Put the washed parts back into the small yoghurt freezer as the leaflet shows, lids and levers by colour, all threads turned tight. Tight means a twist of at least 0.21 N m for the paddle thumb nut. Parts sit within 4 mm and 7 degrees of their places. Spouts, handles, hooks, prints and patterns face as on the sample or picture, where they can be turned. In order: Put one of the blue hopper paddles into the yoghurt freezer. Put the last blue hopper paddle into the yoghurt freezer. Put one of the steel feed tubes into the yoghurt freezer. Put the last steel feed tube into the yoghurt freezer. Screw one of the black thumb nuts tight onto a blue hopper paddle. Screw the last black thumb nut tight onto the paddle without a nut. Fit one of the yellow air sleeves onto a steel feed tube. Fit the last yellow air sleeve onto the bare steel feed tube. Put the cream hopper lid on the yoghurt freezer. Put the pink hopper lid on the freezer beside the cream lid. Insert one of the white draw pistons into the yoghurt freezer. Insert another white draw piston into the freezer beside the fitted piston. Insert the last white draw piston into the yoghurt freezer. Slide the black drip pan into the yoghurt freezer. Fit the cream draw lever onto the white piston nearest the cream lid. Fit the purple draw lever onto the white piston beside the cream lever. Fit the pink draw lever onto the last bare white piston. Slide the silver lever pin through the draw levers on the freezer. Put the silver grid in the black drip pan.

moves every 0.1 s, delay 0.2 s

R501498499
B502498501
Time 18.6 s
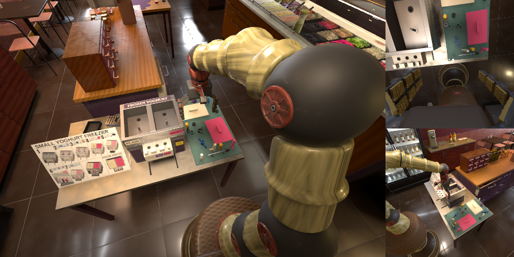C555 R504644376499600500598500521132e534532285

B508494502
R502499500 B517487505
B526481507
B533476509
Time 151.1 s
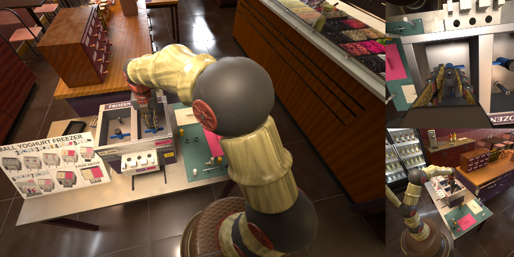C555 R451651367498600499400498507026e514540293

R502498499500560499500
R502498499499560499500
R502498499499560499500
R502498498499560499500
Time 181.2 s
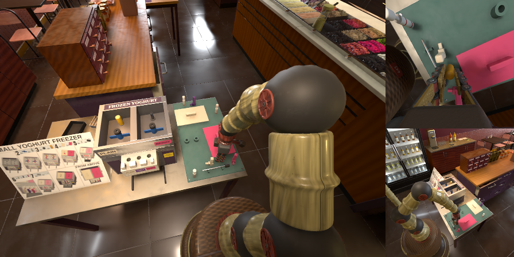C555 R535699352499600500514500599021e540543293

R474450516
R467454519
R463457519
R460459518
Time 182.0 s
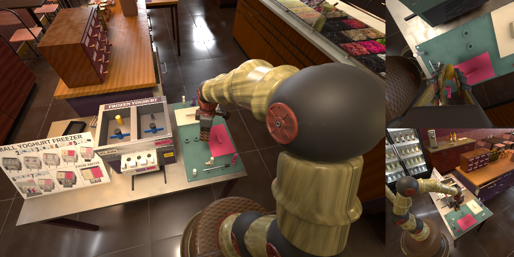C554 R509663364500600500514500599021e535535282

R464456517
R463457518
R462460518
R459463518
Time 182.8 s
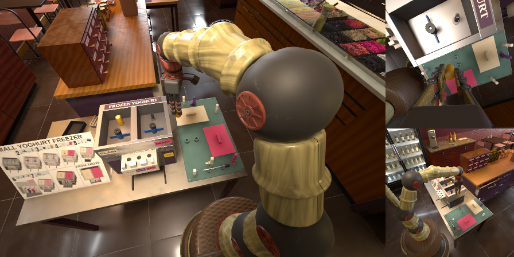C555 R476633379500600500514500599021e525535290

R447503518501500501500
R450513515
R455520512
R471525508
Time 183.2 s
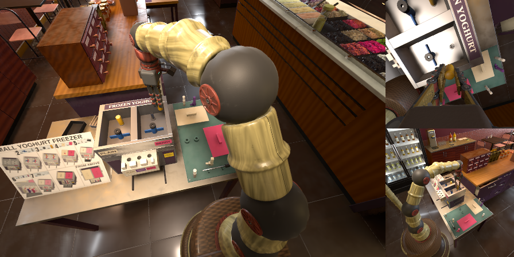C555 R455633386500600500514500599021e514542301

R486523504
R498514500
hold
R502499499
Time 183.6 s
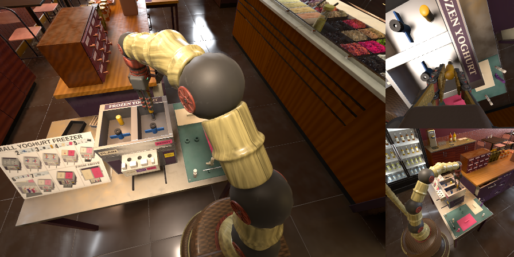C555 R447642388499600500514500599021e508546305

hold
hold
hold
hold
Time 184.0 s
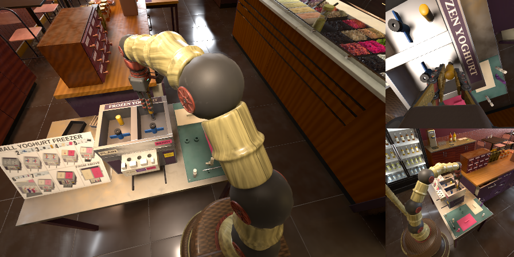C555 R447643388499600500514500599021e508546306

hold
R502498498
hold
R502498499
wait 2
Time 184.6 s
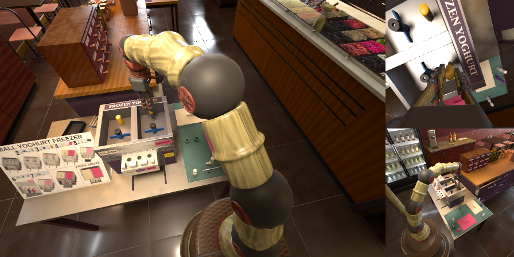C555 R447643388499600500514500599021e508546305

R501501499
R502505499
R502508499
R502509499
R501512499
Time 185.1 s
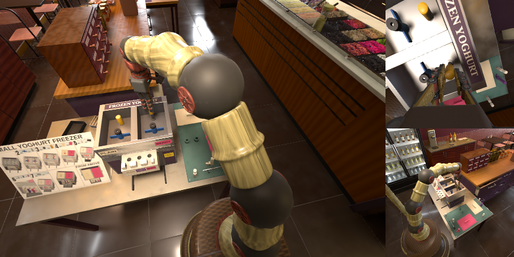C555 R447645388499600500514500599021e508547306

R501516499
R501517499
R502515499
R502510499
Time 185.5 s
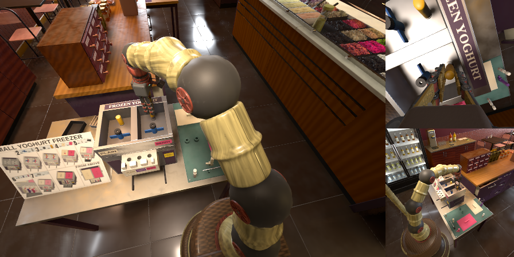C555 R447651388499600500514500599021e507548307

R502505499
R501501499
hold
hold
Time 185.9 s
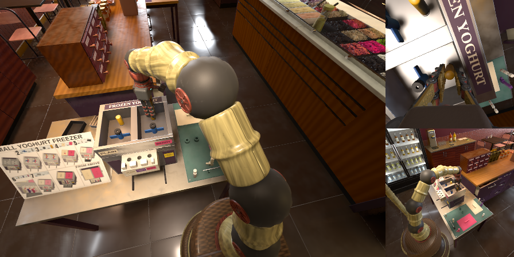C555 R447655388499600500514500599021e507549308

hold
R502498499500500500513
hold
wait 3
R501498499
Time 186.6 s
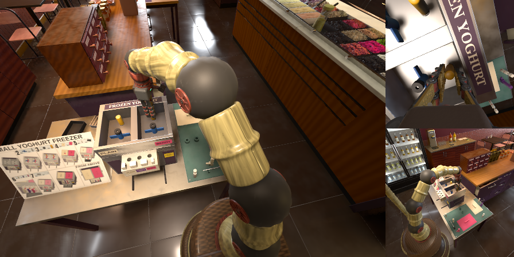C555 R447655388499600500514500599022e507549308

hold
hold
hold
hold
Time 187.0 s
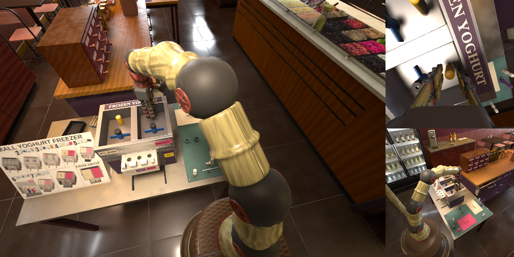C555 R447655388499600500514500599035e506549308

R501485499
R503472501500499500500
R514462507500494500500
R529464514500488500500
R541471523500485500500
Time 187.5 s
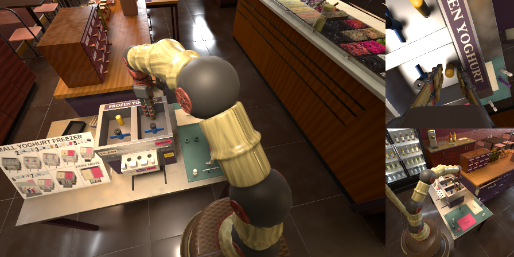C555 R449646389499600500511500599035e509547306

R547479528500484500500
R549492530500485500500
R547504532500487500500
R541520531500491499500
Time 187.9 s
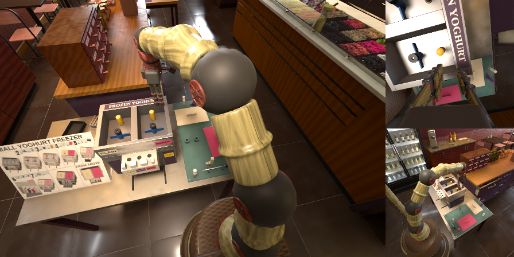C555 R463638398499600500492500600035e516545309

R533533530500494499500
R526543528501497499500
R522547526501498500500
R520548525
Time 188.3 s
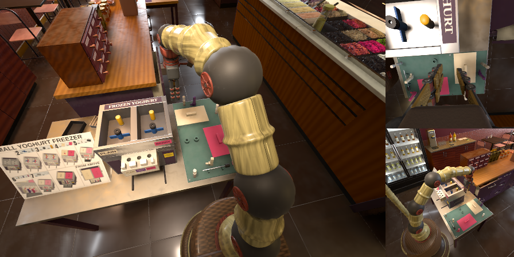C555 R478648411499600499480500598035e518551319

R519549524
R518550524
R517550524
R517550523
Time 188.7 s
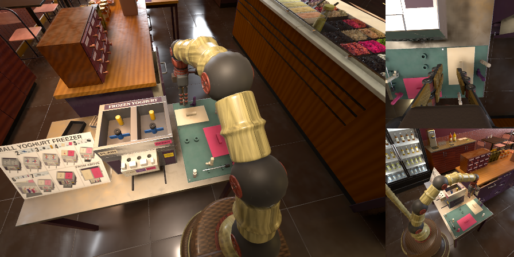C555 R486667421499600499479500598035e519561330

R517550523
R516550521
R514548519
R509540513
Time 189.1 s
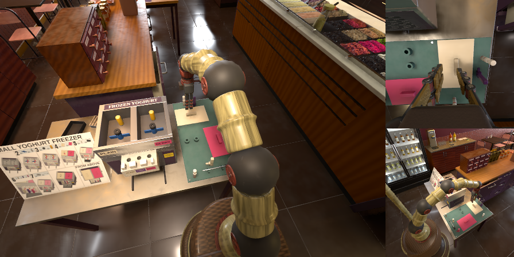C555 R493688431499600500479500598035e520575341

R505530506
R501515501
hold
hold
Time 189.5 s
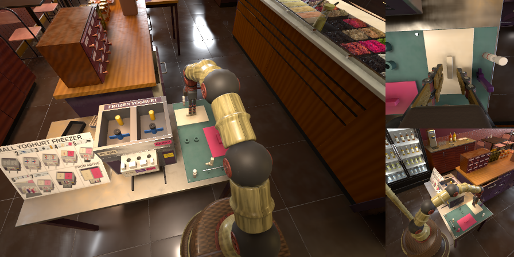C555 R496703436499600500479500598035e520583346

R501498499
hold
R501503500
R501510499
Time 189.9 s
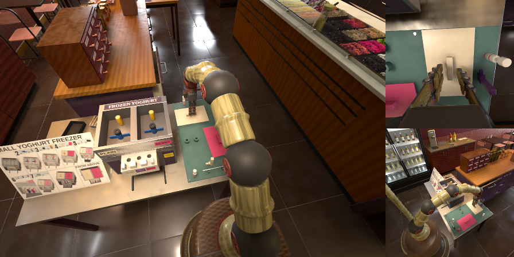C555 R496704436499600500479499598035e520583346

R501517499
R501518499
R501513499
R501505499
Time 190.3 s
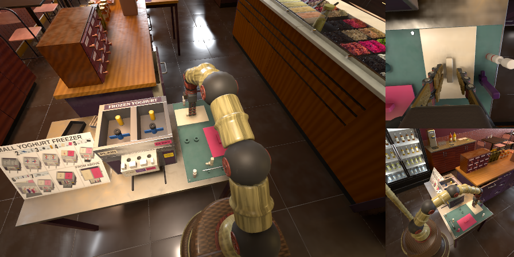C555 R496709436499600500479500598035e519587348

hold
hold
hold
hold
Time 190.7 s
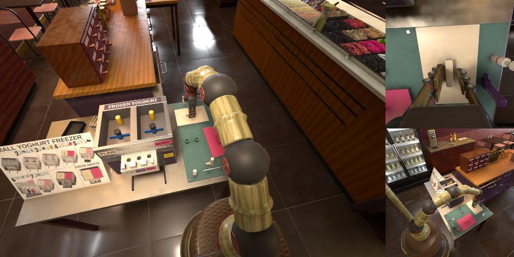C555 R496712436499600500479499598035e519587348

R500498499500500500466
hold
R501498499
hold
hold
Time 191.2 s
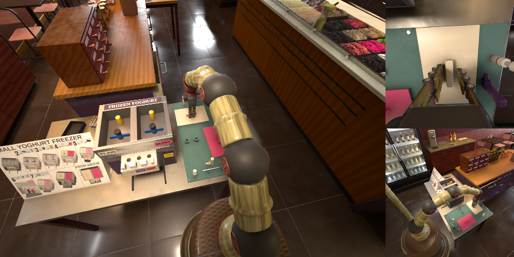C555 R495712436499600500479500598032e519587348

hold
hold
hold
hold
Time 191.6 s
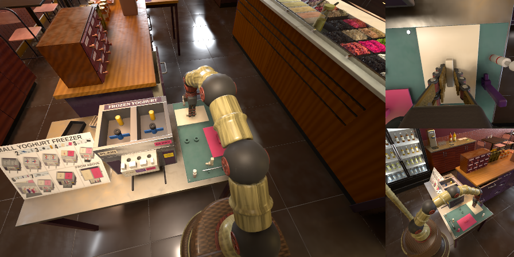C555 R496712436499600500479499598018e519587348

hold
hold
hold
R501485499
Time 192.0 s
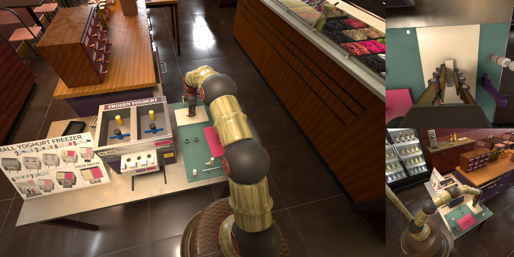C555 R496712436499600500479499598017e519587348

R500471499500501500500
R498453501501504500500
R496446500500507500500
R494441501500511500500
R492441500499513500500
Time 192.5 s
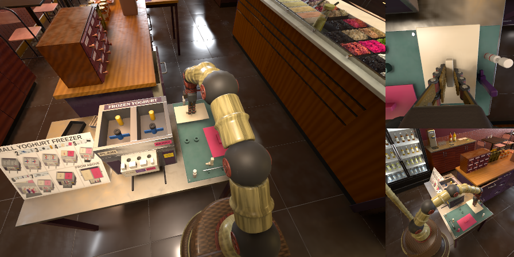C555 R495700436499600501482499598017e520579344

R490441501500515500500
R488441499500516500500
R486441498500517500500
R485442496499518500500
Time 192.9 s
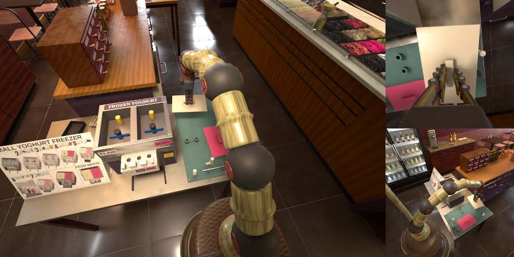C555 R491677436500600501501499600017e519571339

R483443494499519500500
R481444492500520500500
R477448486500519500500
R473452481500519500500
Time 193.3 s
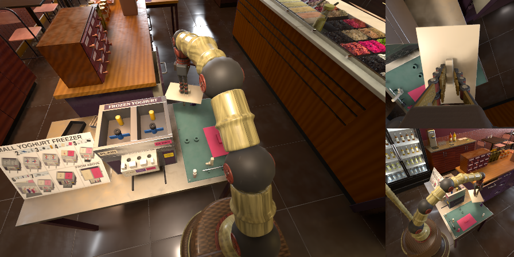C555 R484654434500600500526500596017e517565335

R469461473500518501500
R465468467500517501500
R463479461500514500500
R462487458499513500500
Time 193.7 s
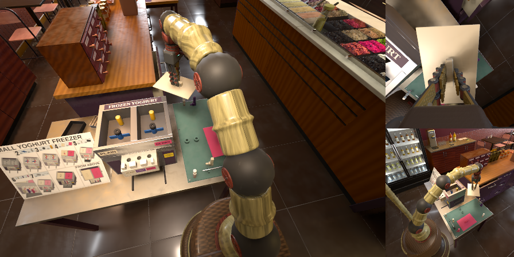C555 R473637426499600501551499586017e513558327

R462495457499512500500
R462499458499513501500
R461501458500514501500
R460502459500515501500
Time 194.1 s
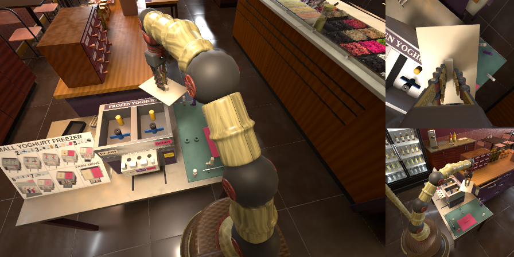C555 R457633410500600501566500576017e508552317

R459500458500516500500
R459499459499516500500
R460496458499516501500
R461496458500516501500
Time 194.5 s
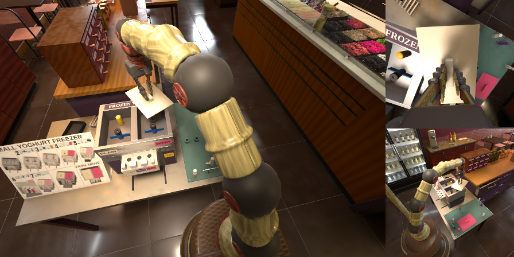C555 R441634393500600501580499559017e503549309

R461496457500516501500
R461497457500516501500
R462498459499516501500
R465501463499515500500
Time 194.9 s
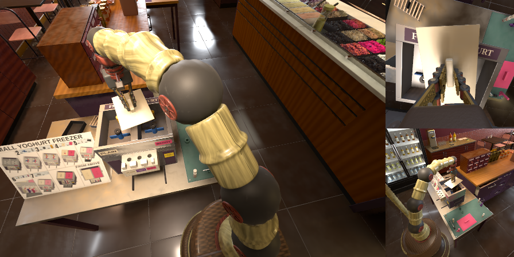C555 R424634377500600501592500540017e498548302

R476508474499511500500
R488513486500507501500
R499510495
hold
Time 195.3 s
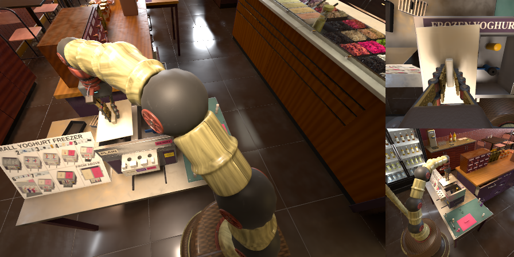C554 R412636364500600500597500523017e493549299

R502497499
hold
hold
hold
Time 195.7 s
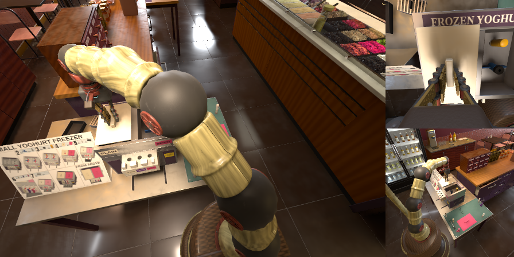C555 R411638363499600500598501521017e493549298

hold
R502499499
R502502498
R502504498
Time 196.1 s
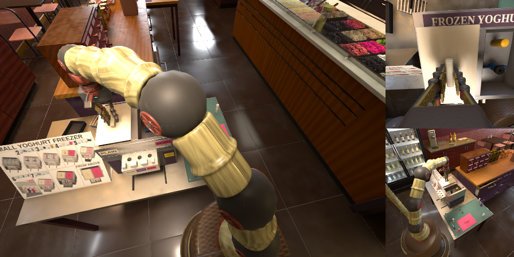C555 R412639363499600500598501521017e493549298

R502503499
R502503499
R502503499
R501503499
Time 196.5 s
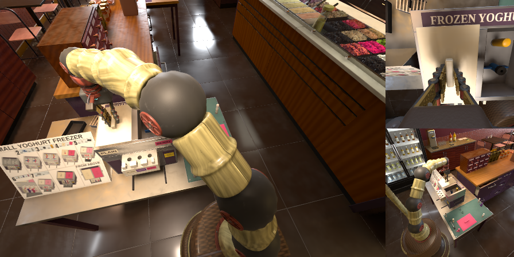C555 R412641363499600500598501521017e493550298

R501502499
R501501499
hold
hold
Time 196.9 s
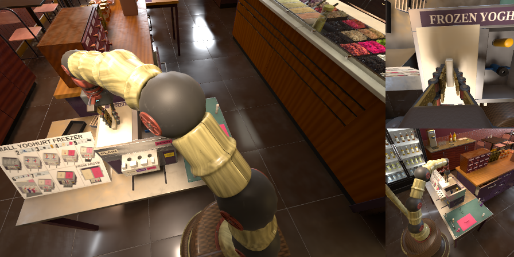C555 R412642363499600500598501521017e493550299

R501498499
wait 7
R501498499500500500510
hold
hold
hold
R502498499
hold
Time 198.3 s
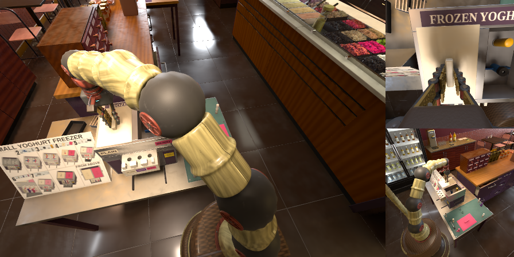C555 R411642363499600500598501521019e493550299

hold
hold
R501486499500500500509
R505474500
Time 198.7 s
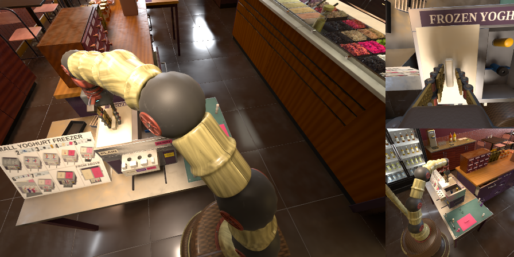C555 R412642363499600500598501521028e493550299

R522469504
R543476507
R557483510
R560489510
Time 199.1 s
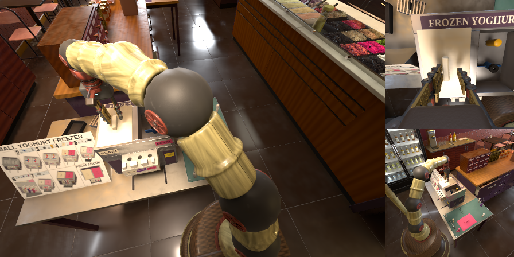C555 R420633365499600500598501521037e499545297

R560494510
R559497511
R559499511
R560502510
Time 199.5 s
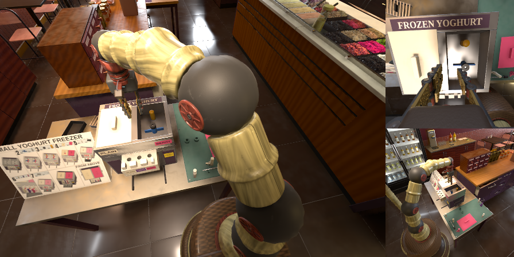C555 R442630370498600500598502521037e512539293

R560506510500499499500
R559510510
R557517510
R555521509
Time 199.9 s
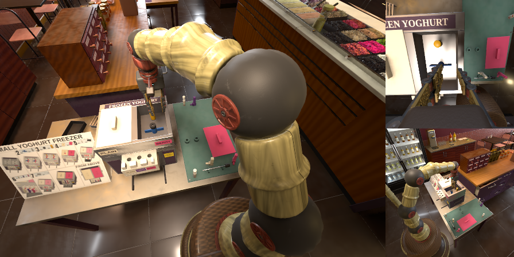C555 R466633374498600500598502522037e522536290

R553527509
R550531508
R547536507500499499500
R544540506
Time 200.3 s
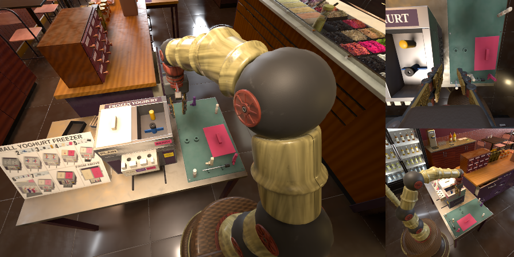C555 R487644379499600500598501522037e528536290

R543541506
R542542506
R542542506501499500500
R542542506
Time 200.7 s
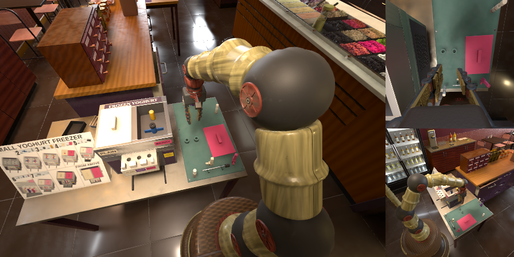C555 R504661382499600500597501523037e531539295

R542542506
R541542506
R540543506
R540544506
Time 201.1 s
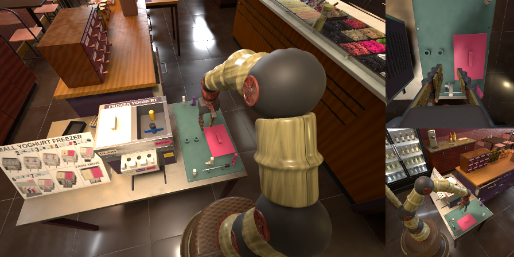C555 R520678384499600500597501523037e535544304

R539543507
R535541506
R524536504
R512528501
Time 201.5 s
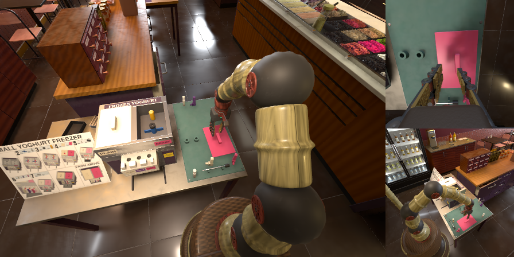C555 R537698387499600500597501523037e540551314

R504515500
R501504500
R500499500
hold
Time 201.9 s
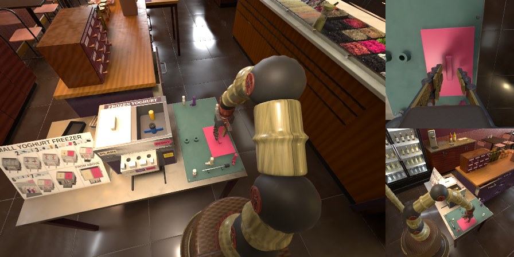C555 R539704388499600500597501523037e541555319

hold
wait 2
R499498499
hold
hold
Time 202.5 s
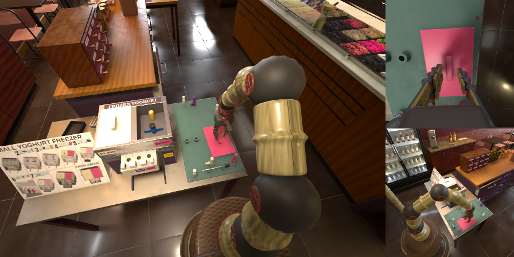C555 R538704388499600501597500523037e541555319

hold
R500507499500499500500
R500515499
R500519499
R500516500
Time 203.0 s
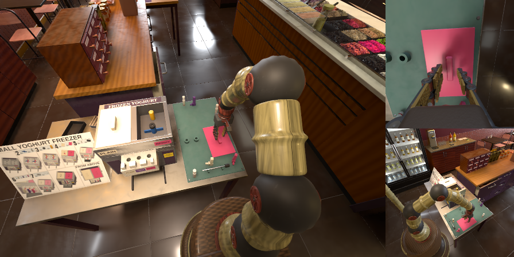C555 R538706388499600500597500524037e541557321

R500509499
hold
hold
hold
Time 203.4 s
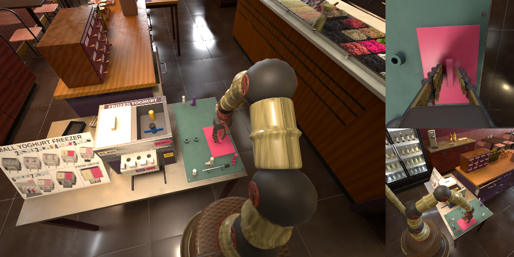C555 R538712387500600500597500524037e541560323

hold
R501499500500500500464
hold
hold
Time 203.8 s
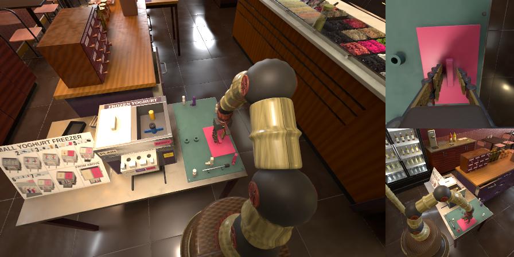C555 R538712388500600500597500524037e541560323

R500498499
hold
hold
hold
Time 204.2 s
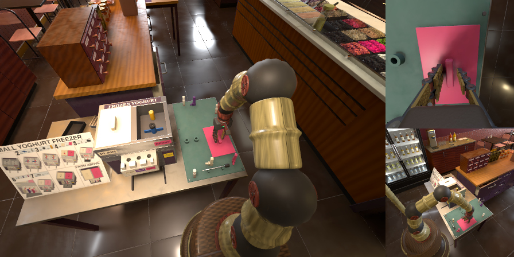C555 R538712388500600500597500524029e541560323

hold
hold
hold
hold
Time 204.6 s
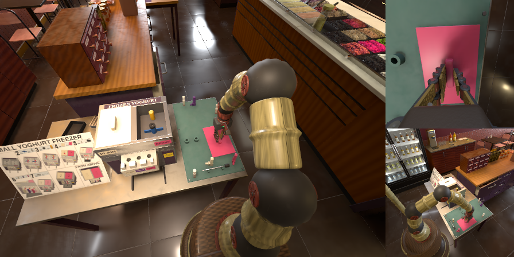C555 R538712388500600500597500524018e541560323

hold
hold
hold
R499486499
R496473499
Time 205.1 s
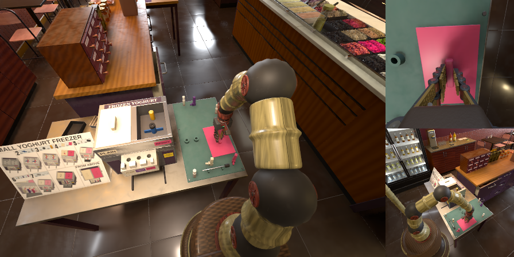C555 R538712388500600500597500524017e541560323

R488459498
R480453496
R474449496
R471449496
